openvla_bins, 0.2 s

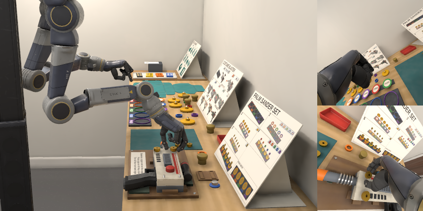R 53 154 1487, -2 96 27, 98 7 -17, 31, tips 15 24 124, 24 70 125, 7 69 125, -10 41 64, -22 39 57. L -133 -122 1881, 64 73 24, -77 62 14, 0, tips 21 -44 80, 17 -48 124, 6 -44 74, -10 -40 66, -22 -39 59. Base. Camera 614, 1 -96 -27

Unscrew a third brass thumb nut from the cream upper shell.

128 128 128 128 196 146 69 128 130 128 128 126 128 128 124 128 128 128 129 128 128 128 128 128 128 128 128 128 0 128 128 128 128 128 128 128 128 128 128 128 128 128 128 128 128 128 128
